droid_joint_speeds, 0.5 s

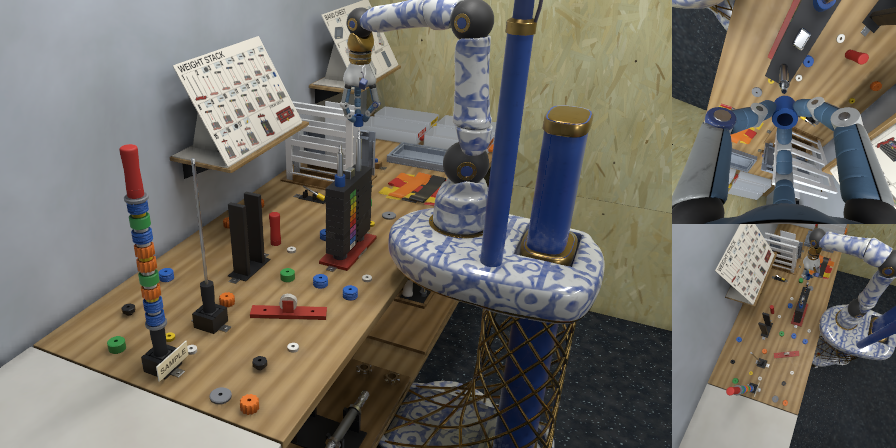R joints -18 -3 -33 106 -1 76 -15, 395 -95 391, 0 0 -100, 100 0 0, 21, tips 0 -18 146, 17 10 146, -16 10 146. Torso joints 586. Base. Camera -309 1477 955, 39 -79 -46, -90 -44 0

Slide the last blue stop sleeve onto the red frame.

[-0.02, -0.05, 0.05, 0.15, -0.03, -0.10, 0.08, 0.95, 0.000, 0.000, 0.000, 0.000, 0.000, 0.000, 0.000, 0.000, 0.000, 0.000, 0.000, 0.000, 0.000]
